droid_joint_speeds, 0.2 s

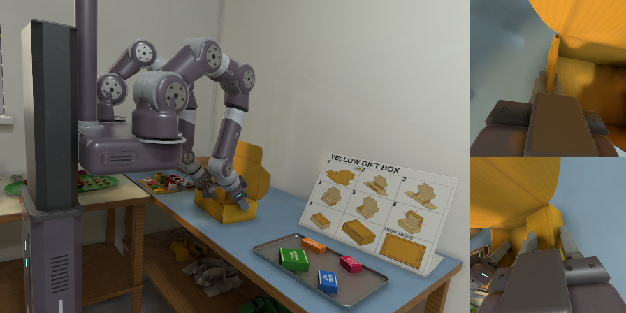R joints -10 49 43 106 -7 -63 31, 438 -93 73, 68 24 -70, -9 -91 -40, 48. L joints -12 38 70 72 6 -39 0, 464 118 28, 62 -7 -78, -11 -99 0, 13. Torso joints 768. Base. Camera -280 -881 435, 64 75 -18, 77 -63 9

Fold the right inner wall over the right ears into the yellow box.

[-0.45, 0.16, -0.09, -0.17, 0.94, 0.36, -0.63, 0.56, 0.00, 0.00, 0.00, 0.00, 0.00, 0.00, 0.00, 1.00, 0.000, 0.000, 0.000, 0.00]
